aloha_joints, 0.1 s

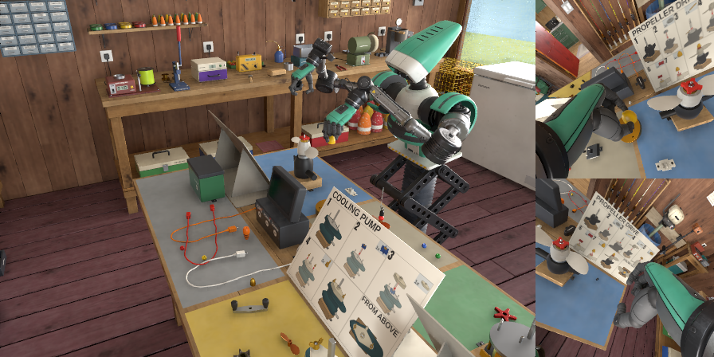R joints 98 56 -46 111 74 -105 44, 495 -233 1142, 0 0 -100, 100 2 0, 25, tips 16 19 107, 17 75 108, 6 44 74, -10 40 66, -21 39 59. L joints 97 42 -58 107 63 -98 66, 547 117 1080, 1 -14 -99, -99 -13 1, 12, tips 15 -28 124, 15 -65 125, 7 -45 63, -10 -43 56, -22 -42 51. Torso joints 197. Base. Camera 1311 1342 1657, -34 -82 -46, -92 39 -1
[1.686, 0.726, -1.012, 1.871, 1.105, -1.716, 1.146, 0.13, 0.015, -0.028, 0.124, 0.015, -0.065, 0.125, 0.007, -0.045, 0.063, -0.010, -0.043, 0.056, -0.022, -0.042, 0.051, 1.717, 0.982, -0.810, 1.939, 1.297, -1.840, 0.764, 0.26, 0.016, 0.019, 0.107, 0.017, 0.075, 0.108, 0.006, 0.044, 0.074, -0.010, 0.040, 0.066, -0.021, 0.039, 0.059, 0.197, 0.000, 0.000, 0.000]

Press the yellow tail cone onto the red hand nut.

[1.708, 0.572, -1.055, 1.762, 1.059, -1.685, 1.141, 0.00, 0.016, -0.042, 0.120, 0.017, -0.052, 0.121, 0.007, -0.044, 0.063, -0.010, -0.043, 0.056, -0.021, -0.042, 0.051, 1.714, 0.984, -0.811, 1.939, 1.297, -1.837, 0.763, 0.26, 0.016, 0.019, 0.107, 0.017, 0.075, 0.108, 0.006, 0.044, 0.074, -0.010, 0.040, 0.066, -0.021, 0.039, 0.059, 0.198, 0.000, 0.000, 0.000]
